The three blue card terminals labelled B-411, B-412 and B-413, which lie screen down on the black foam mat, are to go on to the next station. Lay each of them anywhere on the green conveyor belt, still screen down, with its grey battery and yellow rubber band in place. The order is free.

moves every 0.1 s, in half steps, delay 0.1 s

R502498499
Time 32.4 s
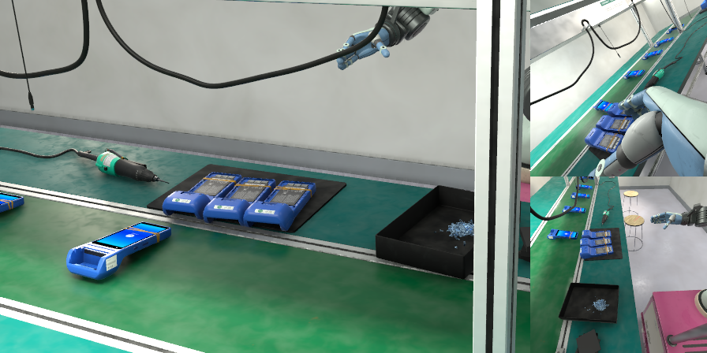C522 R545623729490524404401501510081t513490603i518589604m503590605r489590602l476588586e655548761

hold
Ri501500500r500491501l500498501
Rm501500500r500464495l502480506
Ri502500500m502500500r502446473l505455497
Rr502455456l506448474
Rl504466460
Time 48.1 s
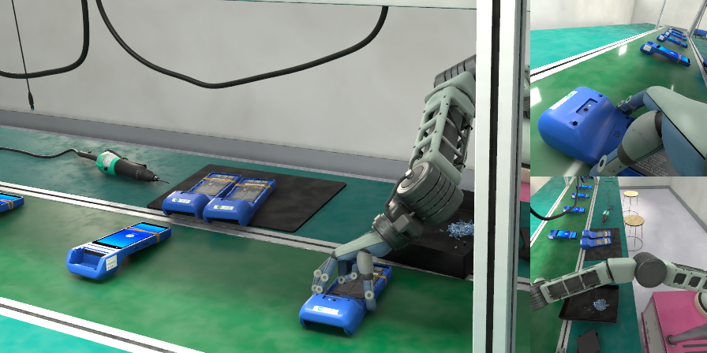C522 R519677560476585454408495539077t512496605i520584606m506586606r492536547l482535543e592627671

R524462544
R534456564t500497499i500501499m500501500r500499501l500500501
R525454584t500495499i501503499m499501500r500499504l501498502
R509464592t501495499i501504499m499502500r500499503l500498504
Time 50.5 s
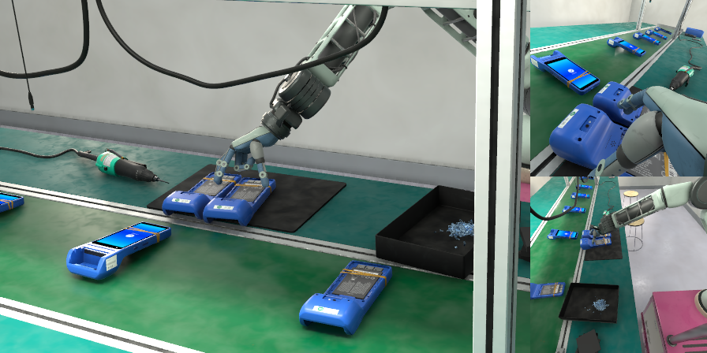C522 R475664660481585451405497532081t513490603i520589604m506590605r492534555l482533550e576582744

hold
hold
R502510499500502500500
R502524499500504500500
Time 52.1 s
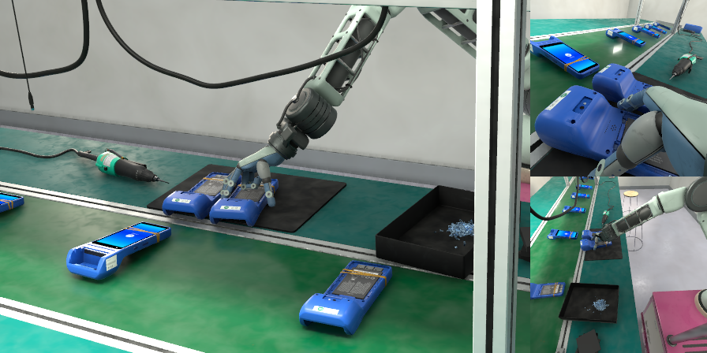C522 R479674659481585451405497532081t513490603i520589604m505592605r492534555l482533550e575583740

R486478497500478500500m500495501
R478482492500474500500
R486490493498482501500m501501500
R496496498
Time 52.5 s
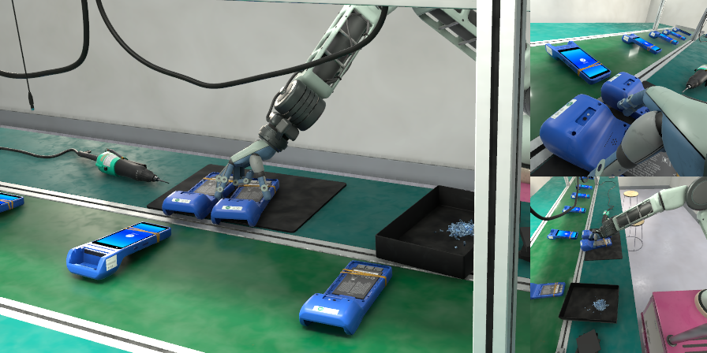C522 R475671657489585449402497517081t513490603i520589604m505587606r492534555l482533550e572586745

Rm500502499
R501496502
R503496501
R506502501
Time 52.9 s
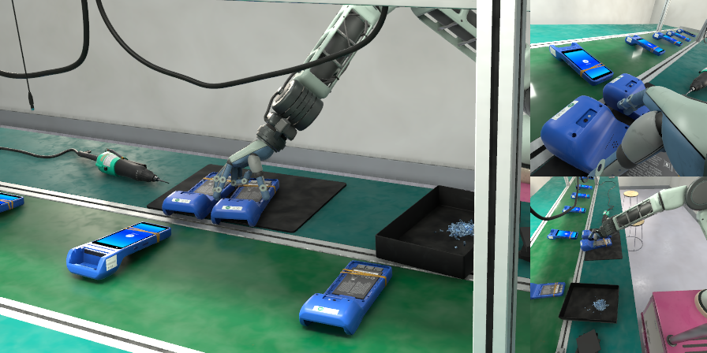C522 R475671657489585449401497517081t513490603i520589604m505589605r492534555l482533550e572586745

R507510500
R504518500
R504524500
R504522500
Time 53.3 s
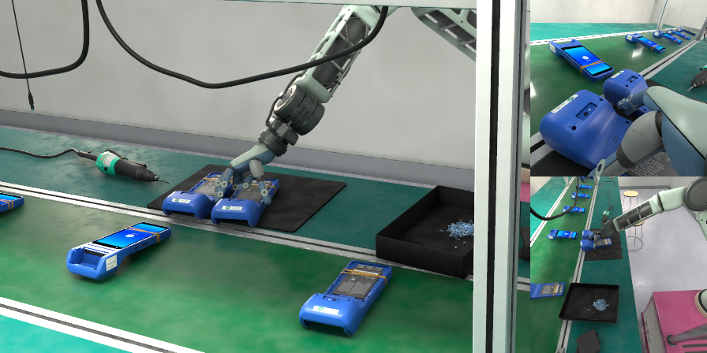C522 R476675657489585449401497517081t513490603i520589604m505589605r492534555l482533550e572586744

R503516501
hold
R502504499
Rm499501501
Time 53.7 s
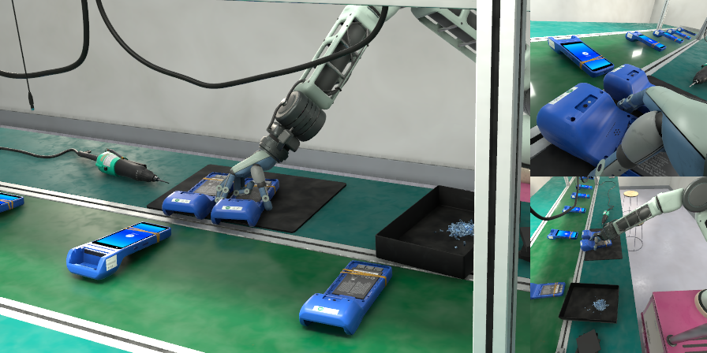C522 R476677658488585449402496517081t513490603i520589604m506589604r492534555l482533550e572587743

hold
Rt500503501i500497501m499496501
Rt500508502i500496501m499494501l500500499
Rt500520504i499490503m499488501r500500498l500500498
Rt501532503i499486503m499482501l501500498
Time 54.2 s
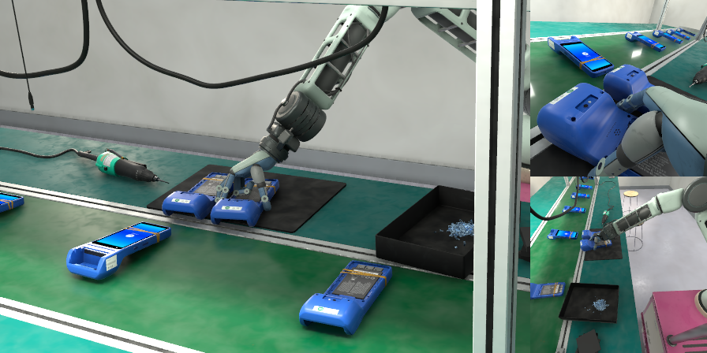C522 R476677657488585449402496517081t513494605i520586605m506589605r492534555l482533550e572587742

Rt500499500i500499500m499495501r500500501l500500501
Rt499505501i500493502r500500501l500500501
Rt499515502i500488503m499493501r500500499l500500499
Rt500526502i499485503m499490501
